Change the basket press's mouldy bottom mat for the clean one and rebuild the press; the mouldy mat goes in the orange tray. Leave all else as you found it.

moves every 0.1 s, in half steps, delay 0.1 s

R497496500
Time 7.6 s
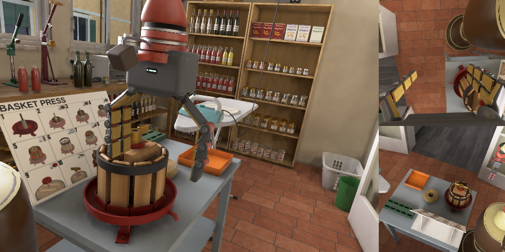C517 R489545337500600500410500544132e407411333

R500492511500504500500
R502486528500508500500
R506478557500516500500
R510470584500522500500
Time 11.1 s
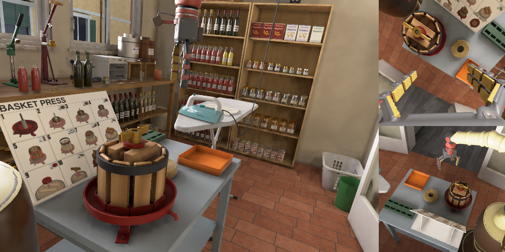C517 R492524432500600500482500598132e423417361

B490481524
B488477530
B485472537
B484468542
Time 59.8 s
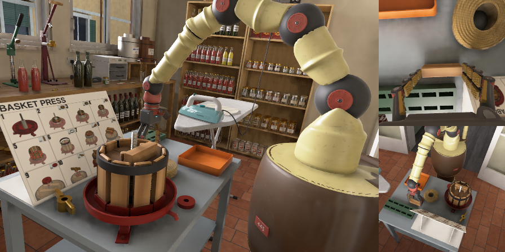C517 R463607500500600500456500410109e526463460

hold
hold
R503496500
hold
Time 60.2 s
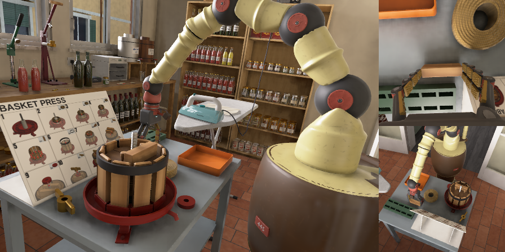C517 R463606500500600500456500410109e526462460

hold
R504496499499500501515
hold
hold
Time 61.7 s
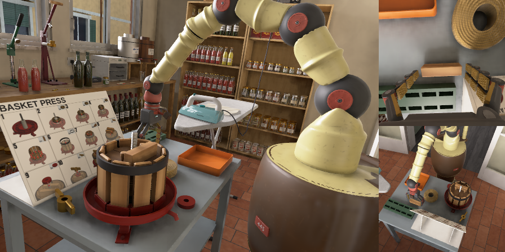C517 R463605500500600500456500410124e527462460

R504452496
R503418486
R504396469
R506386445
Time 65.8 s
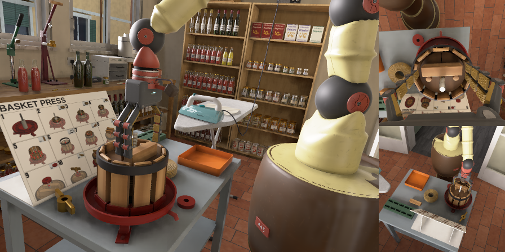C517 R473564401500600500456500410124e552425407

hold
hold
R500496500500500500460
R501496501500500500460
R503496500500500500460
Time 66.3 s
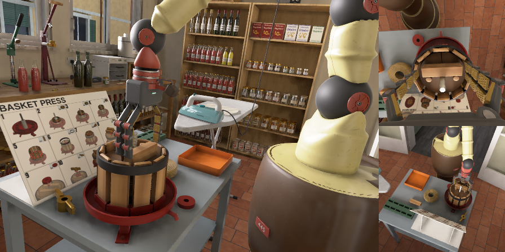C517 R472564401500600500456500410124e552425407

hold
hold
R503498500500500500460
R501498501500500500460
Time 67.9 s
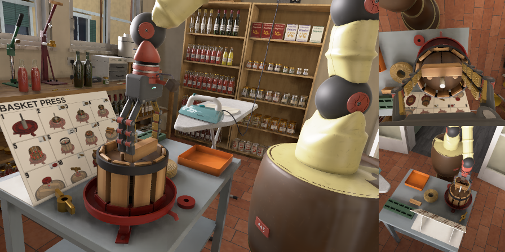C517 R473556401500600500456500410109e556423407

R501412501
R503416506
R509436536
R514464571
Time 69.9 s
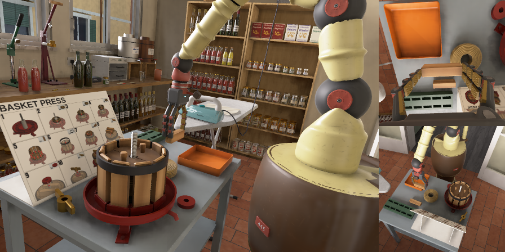C517 R492584495500600499456499410109e549438452

R519588570
R511582544
R506560519
R503532506
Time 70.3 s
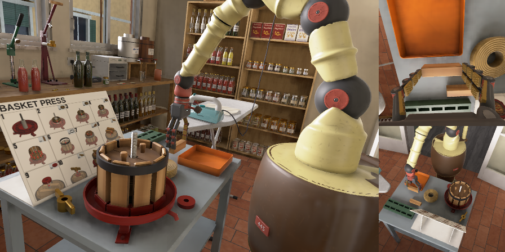C517 R494601506500600499456500410109e544449462

R503512497
hold
R501500499
hold
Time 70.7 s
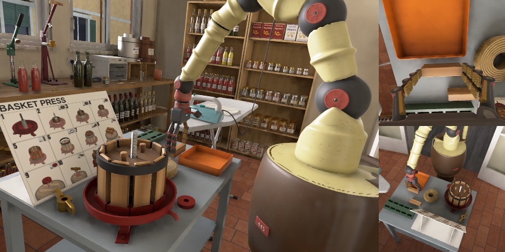C517 R494603505500600500456500410109e543450462

hold
hold
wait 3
R503496497
hold
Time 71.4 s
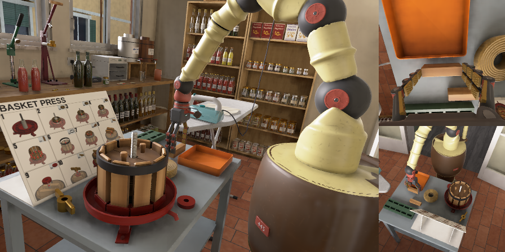C517 R494603505500600500456500410109e543451463

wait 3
R501498499
R501500499
R501504499
R501506499
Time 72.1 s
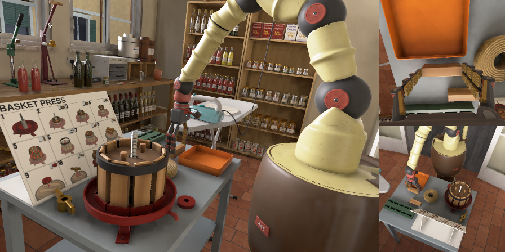C517 R494604505500600500456500410109e543451463

R501508499
R501506499
R503506500
R503506500
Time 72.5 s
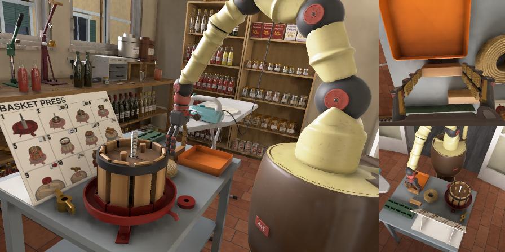C517 R494606505500600500456500410109e542452463

R503508500
R501496499
hold
hold
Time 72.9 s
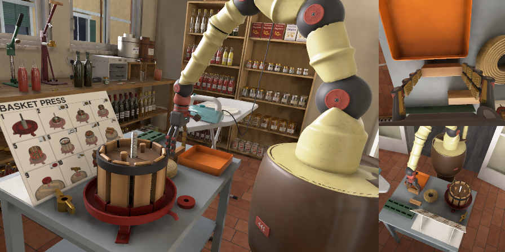C517 R494606505500600500456500410109e542453464

hold
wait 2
R504496499500500500515
hold
hold
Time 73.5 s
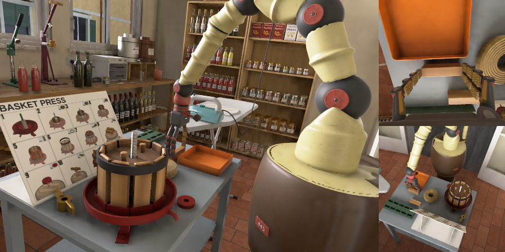C517 R494606505500600500456500410109e542453463

R501496499
hold
hold
hold
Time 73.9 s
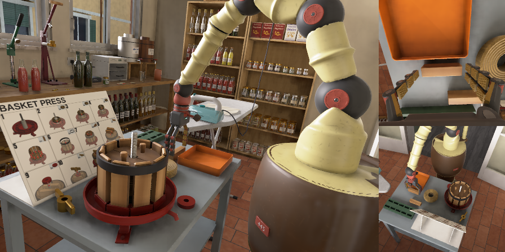C517 R494606505500600500456500410124e542453463

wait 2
R501492499
R501488499
R501480499
R504470499
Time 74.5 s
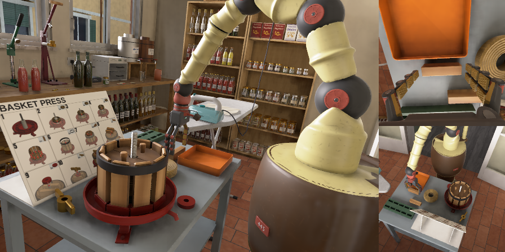C517 R494605505500600500456500410124e542452463

R503464500
R503464500
R503476497
hold
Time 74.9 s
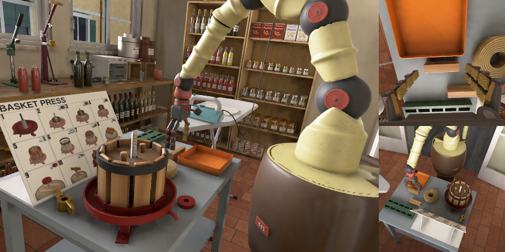C517 R494598505500600500456500410124e545448461

hold
hold
R503496500
hold
R503494497500500500460
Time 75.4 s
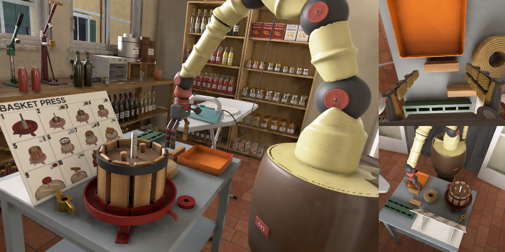C517 R494599505500600500456500410124e545448461

R500482492500498500460
R498462483500494500460
R492442459501480501500
R486432432500466500500
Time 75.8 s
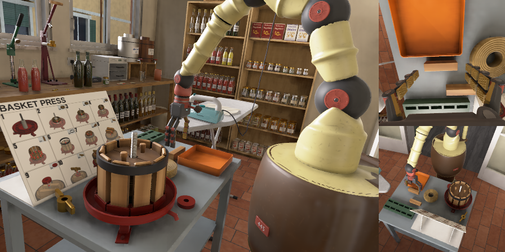C517 R494594503500600500459500409124e547443457

R480432404500454500460
R474438390499448499460
R472442384499446499460
R472444384497444500460
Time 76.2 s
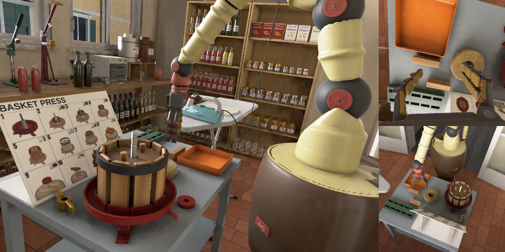C517 R489582484500600501490501400097e550434443

R472444384497444500460
R473446383497442500460
R473446383497442500462
R473446383497444500500
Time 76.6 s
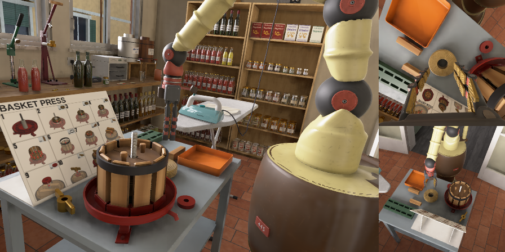C517 R483571460500600501530501404060e553427429

R472444381497444500500
R472444381499444499500
R473448386500444500500
R474452390497446500500
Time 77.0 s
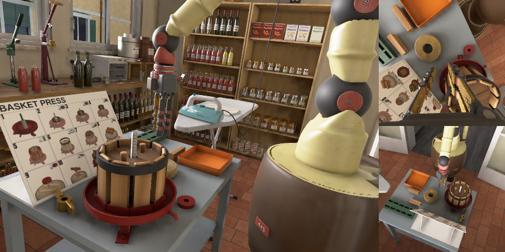C517 R477560437500600501564501423036e557423419

R476462394497448500500
R475472400497452500500
R482494424497464500500
R489512456497478500500
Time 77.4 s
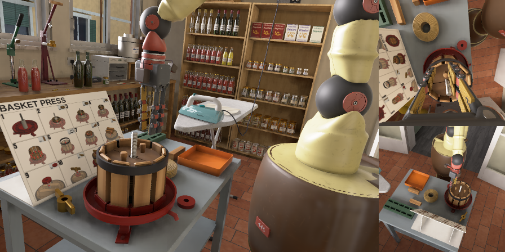C517 R472554416500600501586500450036e557422412

R498518483497490500500
R500510494499496501500
hold
hold
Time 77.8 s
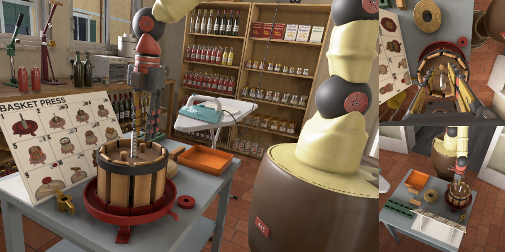C517 R471557412500600500590500456036e555423411

hold
hold
hold
hold
hold
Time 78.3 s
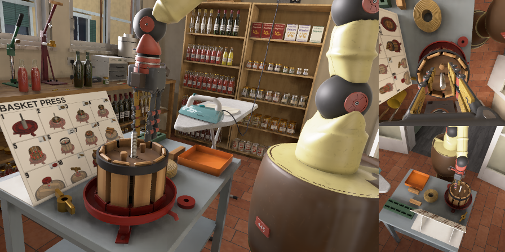C517 R471557412500600500590500456036e555423411

hold
R503518500
R503540500
R503552500
R500542500
R503524500
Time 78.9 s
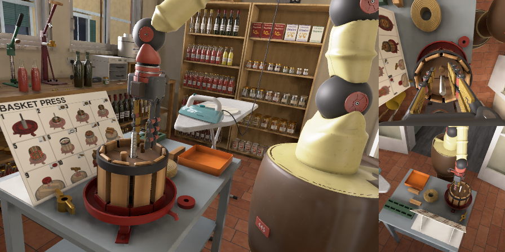C517 R471566412500600500590500456036e550427411

hold
hold
hold
hold
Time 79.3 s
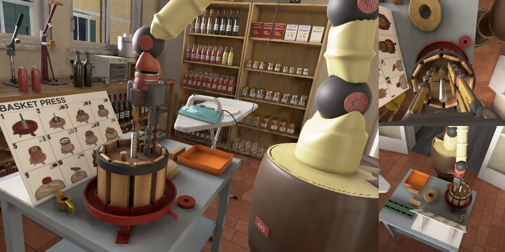C517 R471567412500600500590500456036e550427411

R500498500500500500464
hold
hold
hold
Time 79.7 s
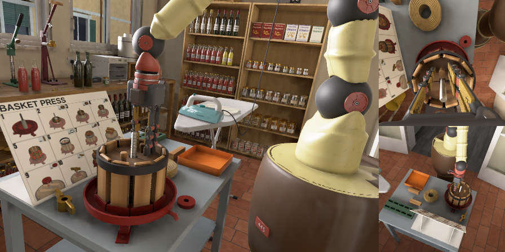C517 R471567412500600500590500456034e549427411

hold
hold
hold
hold
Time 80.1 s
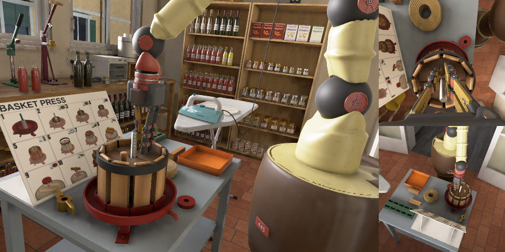C517 R471567412500600500590500456016e549427411

hold
hold
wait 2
R503476500
R503452500
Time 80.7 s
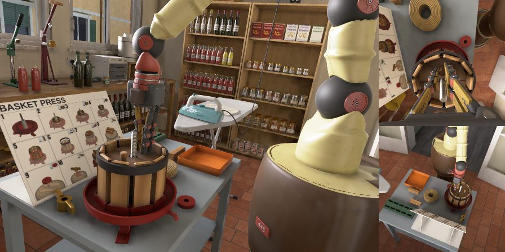C517 R471565412500600500590500456015e550427411

R501422499
R504408499
R503398500
R500402503499504499500
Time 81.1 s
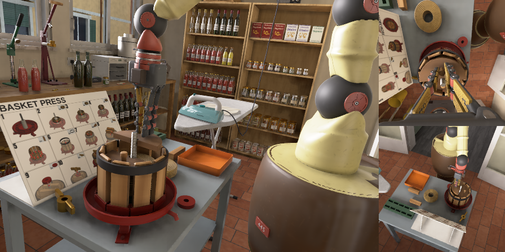C517 R471550412499600500590501456015e559421411

R488422519500524500500
R475450537500548500500
R463486551500566500500
R458514558499574499500
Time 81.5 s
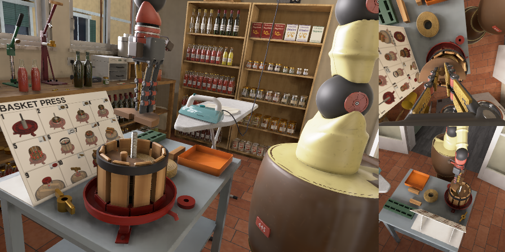C517 R466540420500600500569500428015e559420413

R457532562501578499500
R456538565501580501500
R456546565501580501500
R458556564501580501500
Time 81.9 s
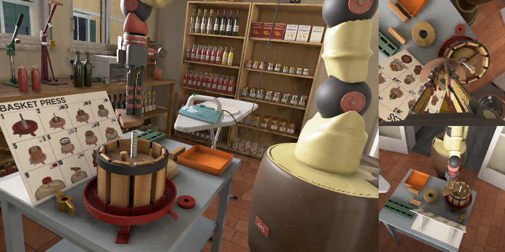C517 R457547431501600500527499404015e548426418

R457570562501580501500
R457584559503578503500
R463600551503568503500
R472612540501556501500
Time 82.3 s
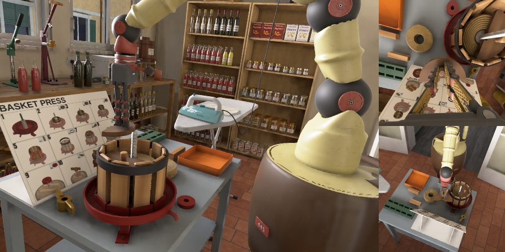C517 R448564444501600500474500404015e534437425

R483614526501538501500
R491608514500522503500
R498590504501508504500
R504574499
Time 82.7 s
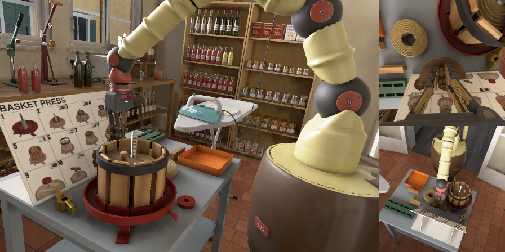C517 R445587448501600499455500411015e523449429

R503562497
R503558497
R501548499
R501530499
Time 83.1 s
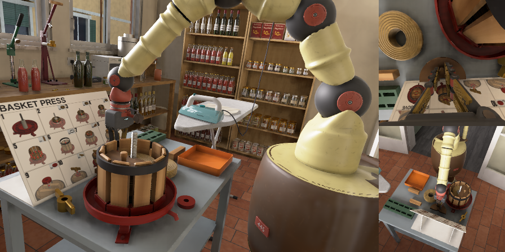C517 R445600448500600500456500410015e519456430

R501514499
hold
hold
hold
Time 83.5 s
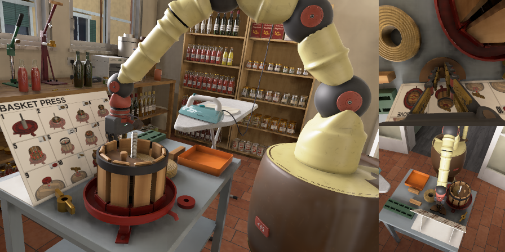C517 R445602447500600500456500410015e518458430

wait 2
R504498499500504500500
hold
R503502497500504500500
R503504497
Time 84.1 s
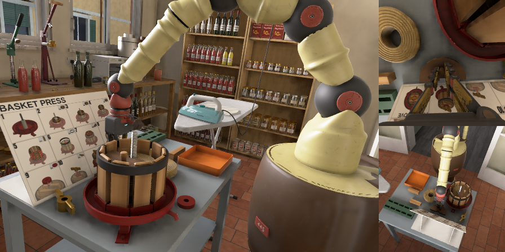C517 R445602447500600500454500411015e518458430

R503508497
R503508500
R503508500
R503506500
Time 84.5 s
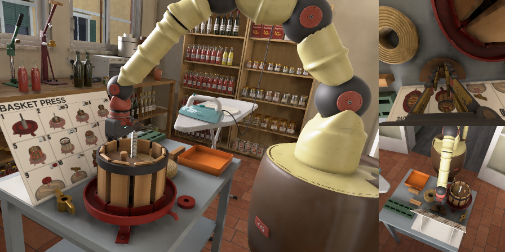C517 R445605447500600500454500411015e517460431

R501506499
R501506499
R501496499
hold
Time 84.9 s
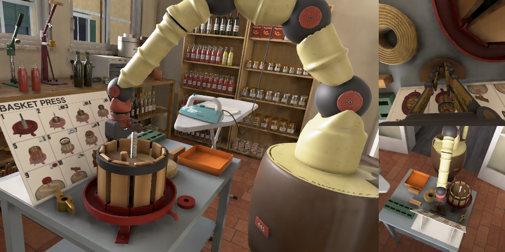C517 R445605447500600500454500411015e516460431

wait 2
R504496499
hold
R504496499500500500521
hold
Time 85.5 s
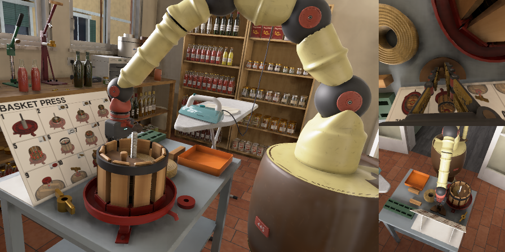C517 R445605447500600500454500411015e517460431

hold
hold
R501496499
hold
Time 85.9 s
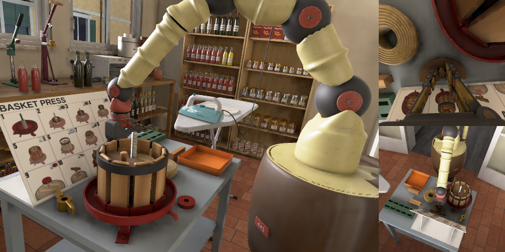C517 R445605447500600500454500411036e517460431

hold
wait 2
R503492500
R503486500
R501468499
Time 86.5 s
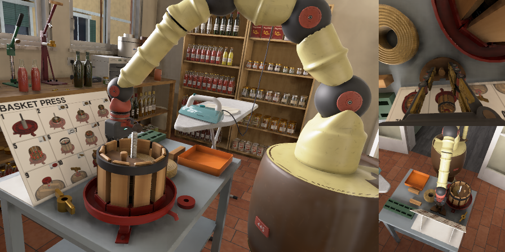C517 R445605447500600500454500411036e517459431

R503450497
R503430497
R504414499
R503396494500494500500
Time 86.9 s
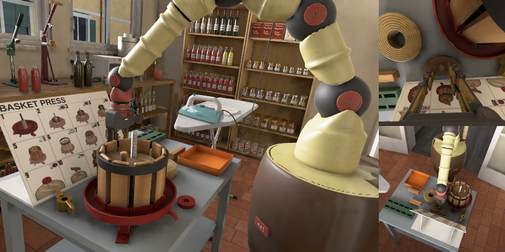C517 R445593447500600500454500411036e522452429

R508382485500486500500
R514376465500472497500
R519378447500456497500
R525388427500440497500
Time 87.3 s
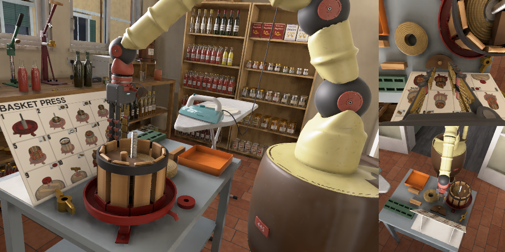C517 R447569441500600500471500404036e532439424

R529400413500428500500
R532414405499420499500
R533426404499416499500
R533440401500414497500
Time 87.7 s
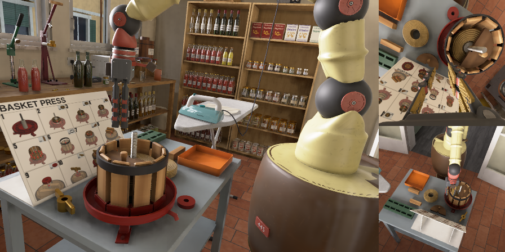C517 R453551423499600500523500403036e544428415

R533448401499414499500
R535458402499418499500
R532468408499420499500
R529494416499428499500
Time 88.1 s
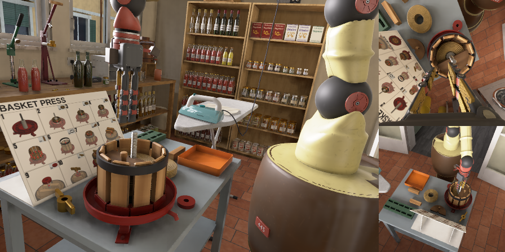C517 R460543402499600501577501436036e552423408

R525522427499438499500
R517548454499460499500
R508562482
R503556500
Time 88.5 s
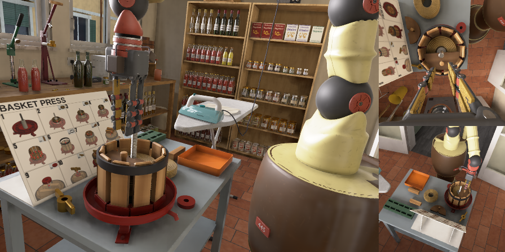C517 R463551394500600501590500456036e551425404

R501540504
R501520501
R503506500
hold
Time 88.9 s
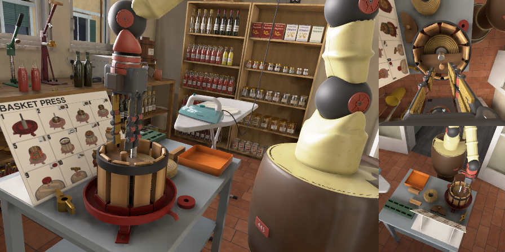C517 R462557394500600500590500456036e548427404

hold
hold
R501518501
R503540500
R503552500500498500500
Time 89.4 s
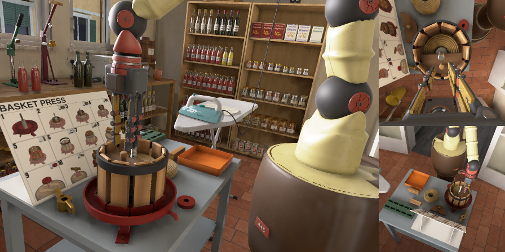C517 R462560394500600500590500455036e546428404

R503544500
R503524500
hold
hold
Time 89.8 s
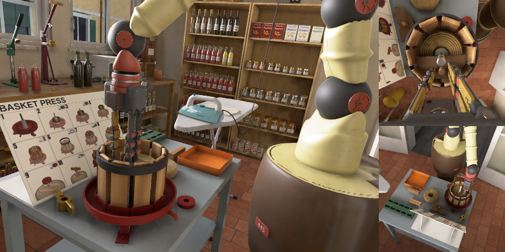C517 R462568394500600500590500456036e543431403

hold
hold
R501498501500500500464
hold
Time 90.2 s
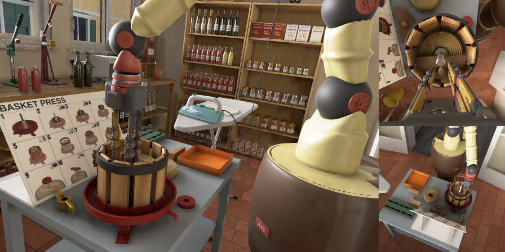C517 R463567394500600500590500456036e543431403

hold
hold
hold
hold
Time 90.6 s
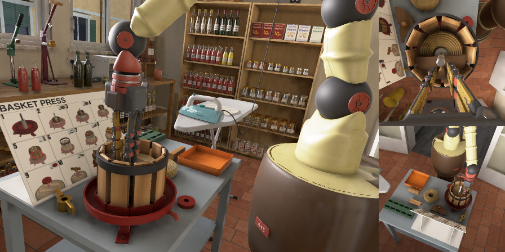C517 R463567394500600500590500456021e543431404

hold
hold
hold
hold
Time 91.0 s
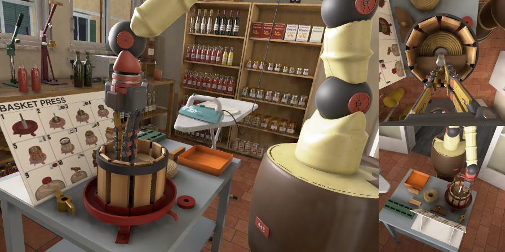C517 R463567394500600500590500456015e543431404

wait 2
R503474500
R503450500
R501422501
R503408500
